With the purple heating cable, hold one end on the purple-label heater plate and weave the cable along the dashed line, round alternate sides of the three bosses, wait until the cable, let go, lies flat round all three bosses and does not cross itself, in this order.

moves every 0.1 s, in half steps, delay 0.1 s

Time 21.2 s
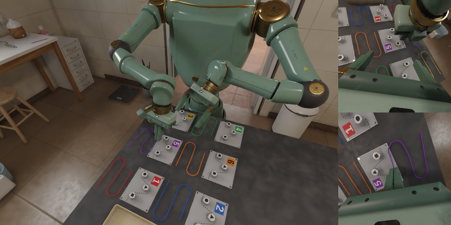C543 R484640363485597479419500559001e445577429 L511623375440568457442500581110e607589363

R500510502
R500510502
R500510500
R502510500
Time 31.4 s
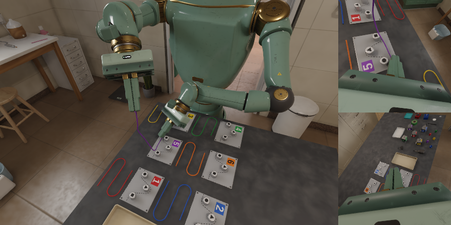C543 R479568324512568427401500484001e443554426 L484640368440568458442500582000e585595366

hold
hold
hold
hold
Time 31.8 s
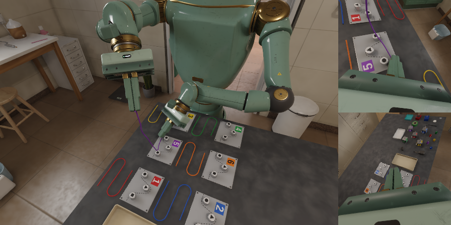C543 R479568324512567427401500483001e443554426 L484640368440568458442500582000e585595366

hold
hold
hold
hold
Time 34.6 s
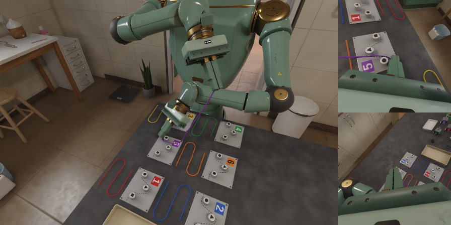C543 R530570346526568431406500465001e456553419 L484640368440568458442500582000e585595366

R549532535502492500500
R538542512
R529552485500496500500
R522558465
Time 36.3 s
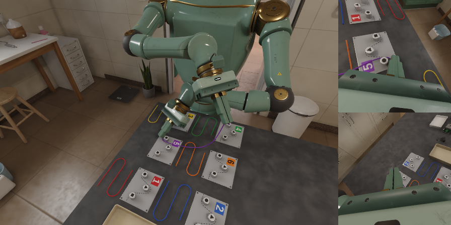C543 R535589331527565429406501465001e465564416 L484640368440568458442500582000e585595366

R430508421488510496500
R422506430488510496500
R413500441492512499500
R405496452496514499500
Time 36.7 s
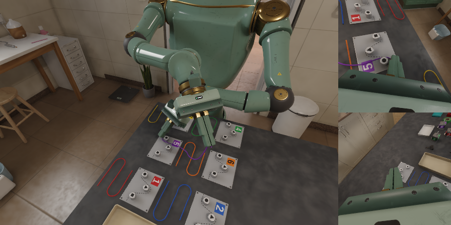C543 R519591314523559422404500472001e466566416 L484640368440568458442500582000e585595366

R400492469496512499500
R395492483498512500500
R391490496498512500500
R393488507500512500500
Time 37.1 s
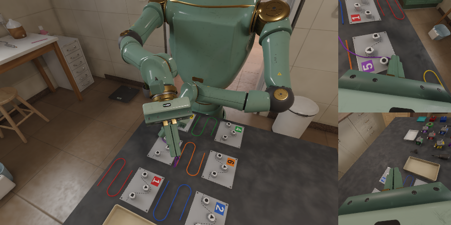C543 R498590308516558420402501480001e461565418 L484640368440568458442500582000e585595366

R397490519504510501500
R402492530508508501500
R404492543510506502500
R412492552510504502500
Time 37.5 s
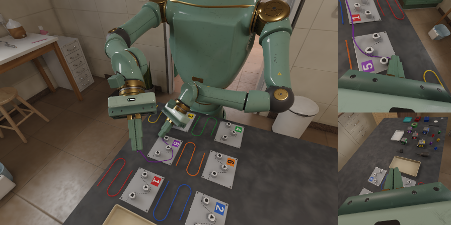C543 R476588313510560421401500487001e448564424 L484640368440568458442500582000e585595366

R424494566512504502500
R434496580512506500500
R450496591510504500500
R463496599508504501500
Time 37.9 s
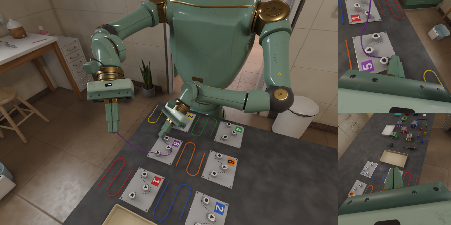C543 R460587328507566425400500491001e434563434 L484640368440568458442500582000e585595366

R477498602506504501500
R487504603508504499500e447488576
R493510602508504499500
R496516599508502499500
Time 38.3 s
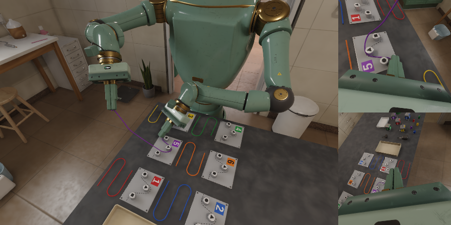C543 R455587350504569428400500494001e421562450 L484640368440568458442500582000e585595366

R498530587506502501500
R496540570506502501500
R493558552506504499500
R492568535
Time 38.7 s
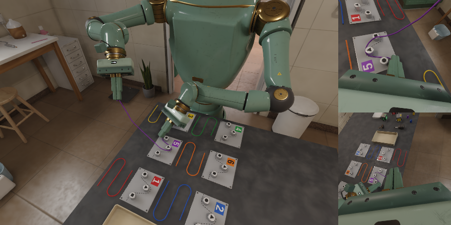C543 R454593367503572430400500496001e414563465 L484640368440568458442500582000e585595366

R494564523502502500500
R494546513
R497526506
hold
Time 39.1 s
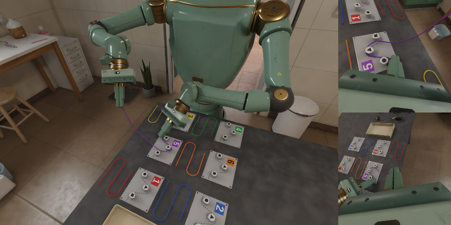C543 R452605371502573431400500498001e413568470 L484640368440568458442500582000e585595366

hold
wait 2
R493502483
R484504461498500500500
R478508438496500499500
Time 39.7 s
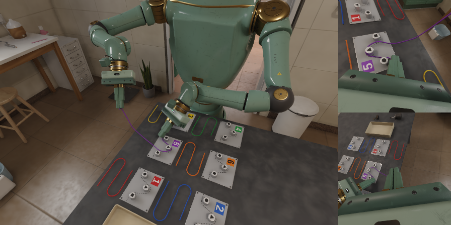C543 R451606370502573431400500498001e414569470 L484640368440568458442500582000e585595366

R472510422496500499500
R475512409494498499500
R480510401494498501500
R496508400492500501500
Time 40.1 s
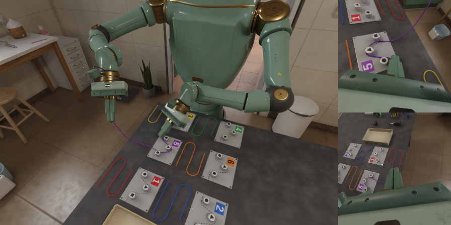C543 R446608354503571430400501497001e418571460 L484640368440568458442500582000e585595366

R513506401492500501500
R532504406490498500500
R549500411488496500500
R564498421488496500500
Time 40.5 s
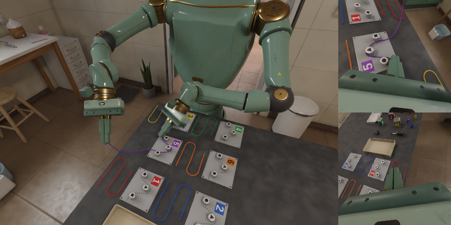C543 R448610333504567426400501496001e428573444 L484640368440568458442500582000e585595366

R573494429488496500500
R579494440488498500500
R583492453488496500500
R578492472492494501500
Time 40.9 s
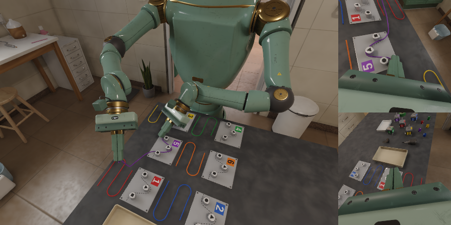C543 R463609318506561421400501493001e441574431 L484640368440568458442500582000e585595366

R569492489496494501500
R556492505500494500500
R542492513500494500500
R521494510
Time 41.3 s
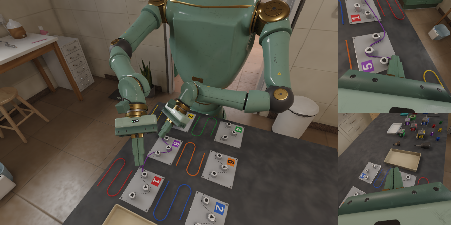C543 R478608314509558419401500489001e448575427 L484640368440568458442500582000e585595366

hold
hold
R500500502
hold
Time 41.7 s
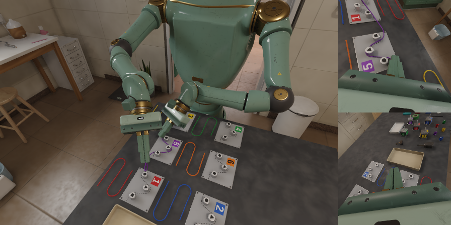C543 R480607316511558419401500487001e447575427 L484640368440568458442500582000e585595366

R500500500502500500500
R500500500
hold
L502500502
L505486505
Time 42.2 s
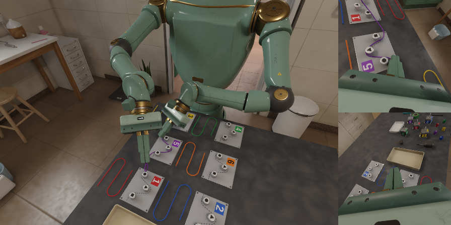C543 R480607316510559420401500487001e447575427 L484640368440568458442500582000e585595366

R504498503 L513470508500500500540
R518498511500498500500 L529458519500500498540
R537498522502494500500 L550460527501502496540
R567498534506488501500 L573466538503504496540
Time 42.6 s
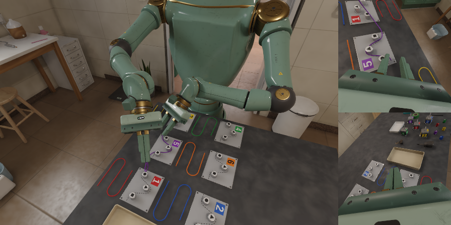C543 R481607317511559420401500487001e447575427 L487635370441569458442500582040e587594365

R581504540508486501500 L580478546503504494540
R575512535508486501500 L579484550503502494530
R567520523506486501500 L576486545503502494500
R560538504502490500500 L559490534503502496500
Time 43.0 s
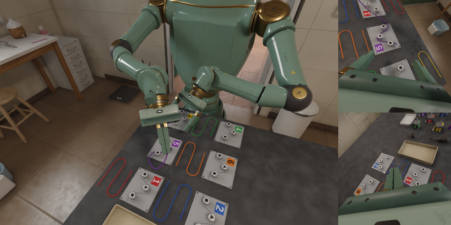C543 R496608324518562424403500478001e448576427 L503630379442571461444500583110e598593364

R555556489498492500500 L541492523503502496500
R546574477496494499500 L520496513
R541586472496494499500
R538584476 L502500502
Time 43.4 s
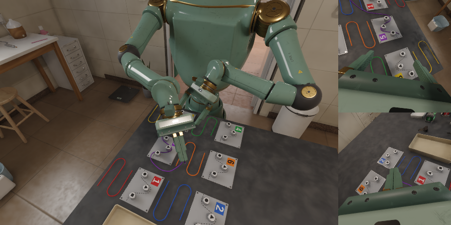C543 R508620322522562425404500471000e457581425 L512628384443573463446500584110e605592365

R537576482498496500500
R530558489
R522544491
R517536495500500500500
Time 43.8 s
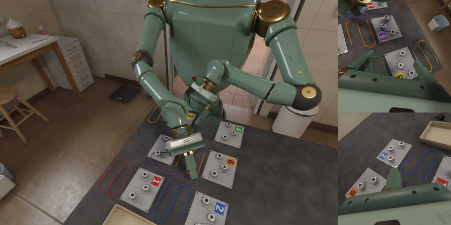C543 R516636318525562425405500469000e469587422 L513628384443573463446500584110e605592365

R515528496
R509516497
hold
hold
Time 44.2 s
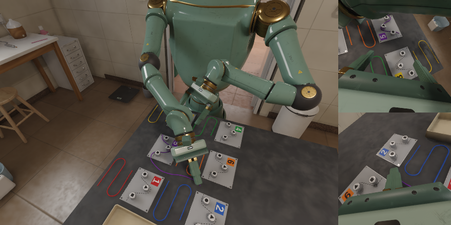C543 R519642317525562425405500468000e476588422 L512628384443573463446500584110e605592365

hold
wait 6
R500500502500500500513
hold
hold
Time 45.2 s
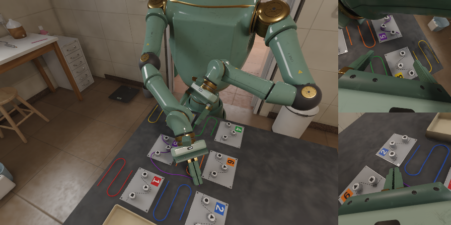C543 R519642317525562425405500469013e476588422 L512628384443573463446500584110e605592365

R500498500
R500492502
R499472508
R487454516500500500540
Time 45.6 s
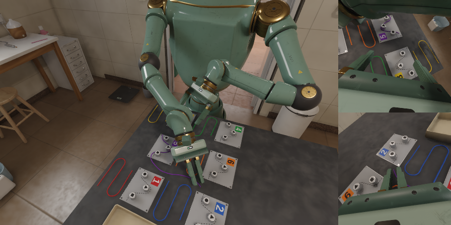C543 R519641317525562425405500469013e475588422 L512628384443573463446500584110e605592365

R466440521500502500540
R447432524502506500540
R431428527502510500540
R420428527502512500540
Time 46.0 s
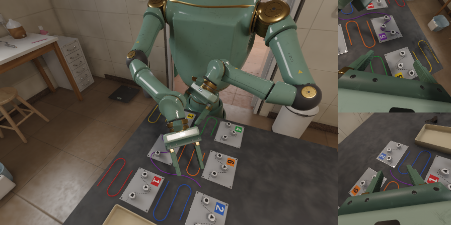C543 R510628322522562425404500472079e463586424 L512628384443573463446500584110e605592365

R418428529504512501518
R420428527504512501500
R422430528504510501500e441472527
R429440525502510500500e451474526
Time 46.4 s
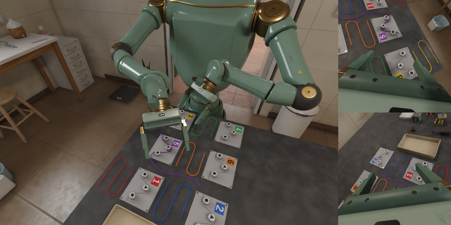C543 R493613328515564424402500480110e447580429 L512628384443573463446500584110e605592365

R444452519502508500500e464476520
R466470511
R485486506502502500500
hold
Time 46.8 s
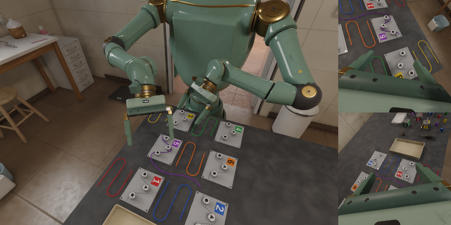C543 R483605331512565425401500485110e439575434 L512628384443573463446500584110e605592365

R500498500
hold
hold
hold
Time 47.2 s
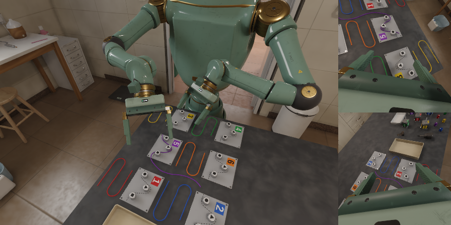C543 R483604331512565425401500485110e438575434 L512628384443573463446500584110e605592365

hold
hold
hold
hold
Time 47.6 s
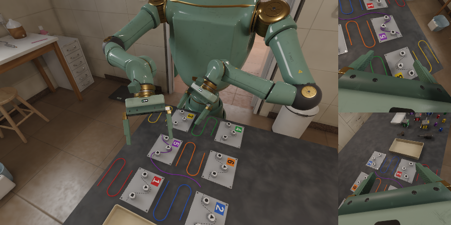C543 R483604331512565425401500485110e438575434 L512628384443573463446500584110e605592365

hold
hold
hold
hold
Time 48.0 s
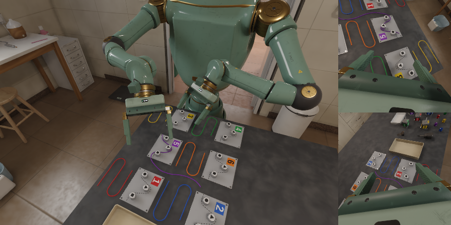C543 R483604331512565425401500485110e439575434 L512628384443573463446500584110e605592365

hold
hold
hold
hold
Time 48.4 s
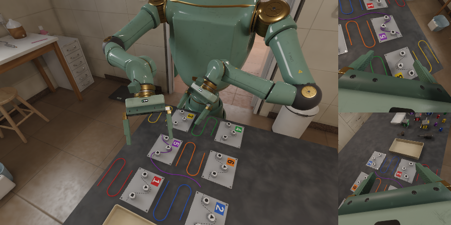C543 R483604331512565425401500485110e439575434 L512628384443573463446500584110e605592365

hold
R502510514507510497460
R504522527513520496460
R506530536519524495460
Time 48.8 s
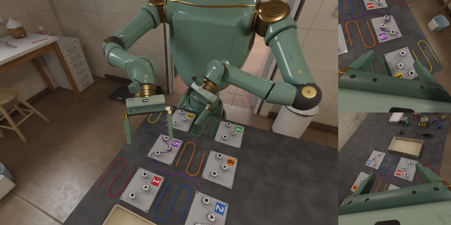C543 R483606333509567426401502490095e439575434 L512628384443573463446500584110e605592365

R506534537521526493460
R506534539522528491460
R505534541521530493460
R505532541521528493500
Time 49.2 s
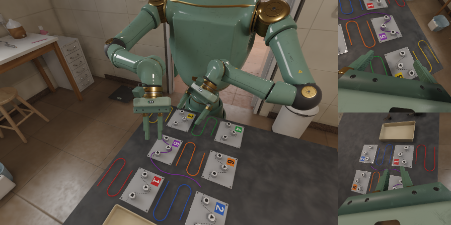C543 R484613341499577436401507511015e440576433 L512628384443573463446500584110e605592365

R508532540521528493500
R505532541522528491500
R505528541524528492500
R505526541523528494500
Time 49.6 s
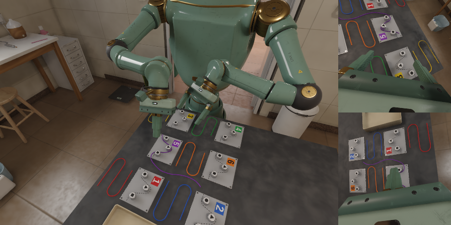C543 R485620350491586450406509532000e442577432 L512628384443573463446500584110e605592365

R508524540521528493500
R508524540521528493500
R505522541523528494500
R505518541522528491500
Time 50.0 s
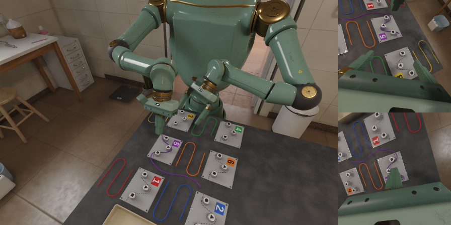C543 R486625358487593467415507552000e444577430 L512628384443573463446500584110e605592365

R506520539522528491500
R504528537519524493500
R505536531515520494500
R503540521511514498500
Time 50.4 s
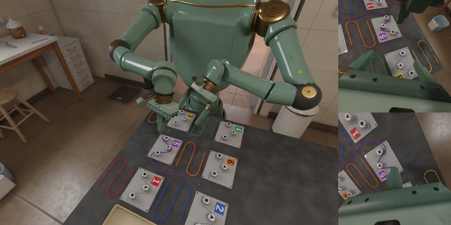C543 R487631366487598483427502568000e446577429 L512628384443573463446500584110e605592365

R502538512506508499500
R501524506
hold
hold
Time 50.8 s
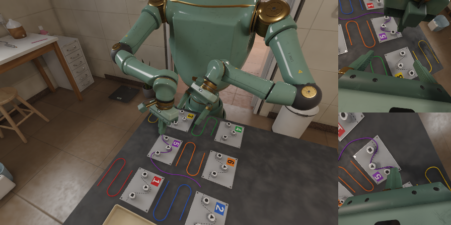C543 R487637368487598488431500572000e447580430 L512628384443573463446500584110e605592365

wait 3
R500504502
R500508500
R500510500
R502510500
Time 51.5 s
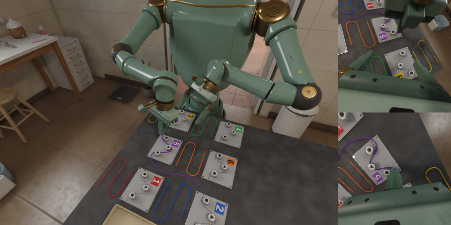C543 R487638368487598488431500572000e447581430 L512628384443573463446500584110e605592365

R502512502
R502510502
R502510502
R502510502
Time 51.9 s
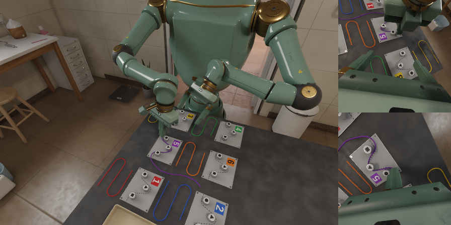C543 R487641369487598488431500572000e447582430 L512628384443573463446500584110e605592365

R502510502
R502510500
R502512500
R502512502
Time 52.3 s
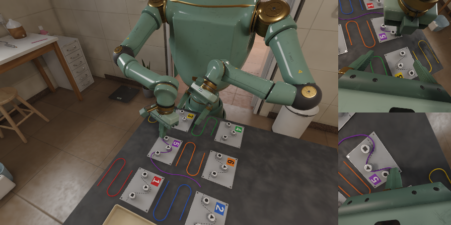C543 R488643369487598488431500572000e448584431 L512628384443573463446500584110e605592365

R500498500
hold
hold
R502500502
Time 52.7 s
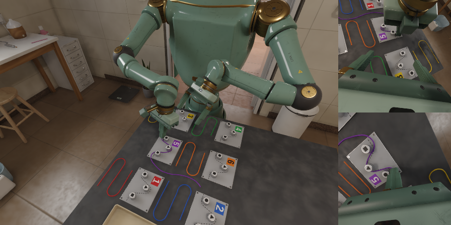C543 R488643369487598488431500572000e448584431 L512628384443573463446500584110e605592365

hold
hold
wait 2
R500490502
R500480502
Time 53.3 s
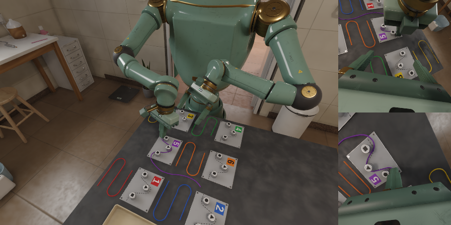C543 R488643369487598488431500572000e448584431 L512628384443573463446500584110e605592365

R500466500
R500460500
R500470500
hold
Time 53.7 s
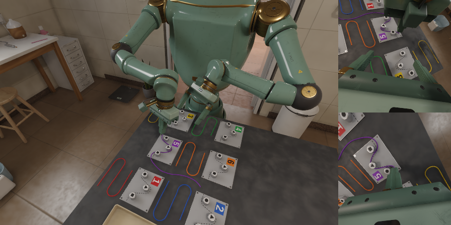C543 R488636369487598487431500572000e447580430 L512628384443573463446500584110e605592365

hold
hold
R500502500
R500506500
R500510500
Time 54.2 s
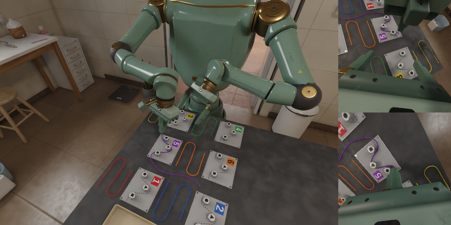C543 R488636369487598488431500572000e446579430 L512628384443573463446500584110e605592365

R500512500
R500512500
R500510500
R500510500
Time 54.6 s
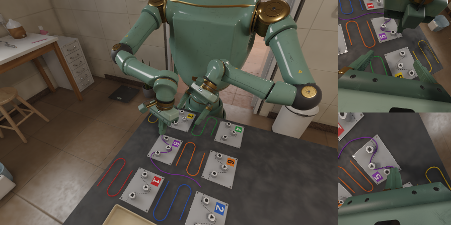C543 R487638369487598488431500572000e447581430 L512628384443573463446500584110e605592365

R500510500
R502510500
R502510502
R502512502
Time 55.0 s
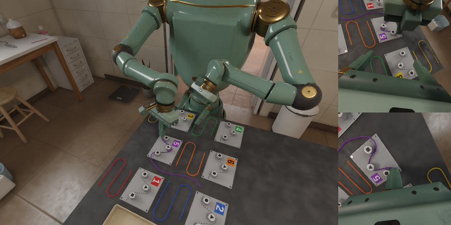C543 R487640368487598488431500572000e448582430 L512628384443573463446500584110e605592365

R502512502
R502510500
R502510500
R500498500
